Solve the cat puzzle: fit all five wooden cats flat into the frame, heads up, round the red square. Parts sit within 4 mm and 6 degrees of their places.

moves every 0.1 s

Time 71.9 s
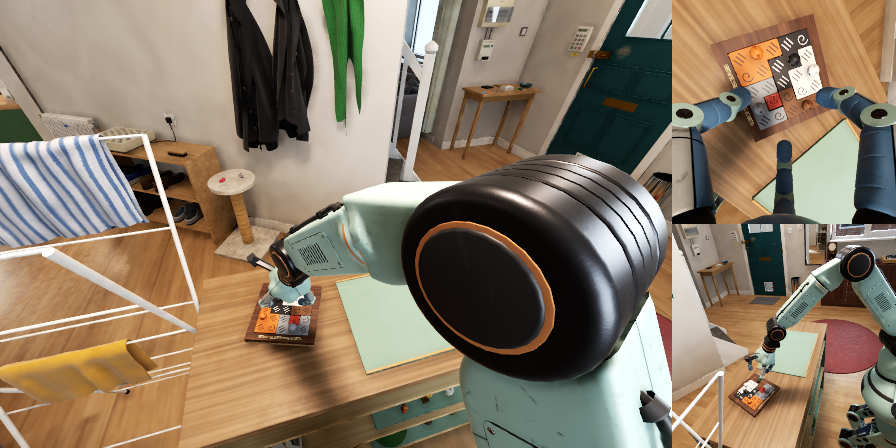C538 R470637351476591534578497563070t500457647i537521647m463522647e528527276

hold
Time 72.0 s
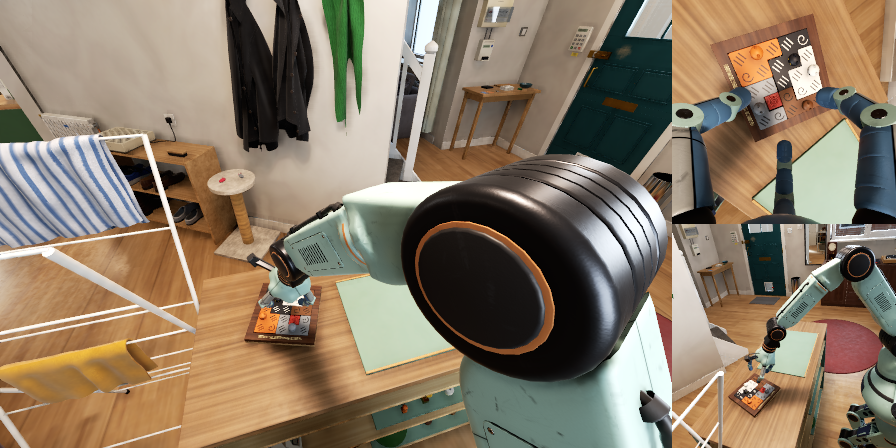C538 R470637351476591534578497563070t500457647i537521647m463522647e528527276

done
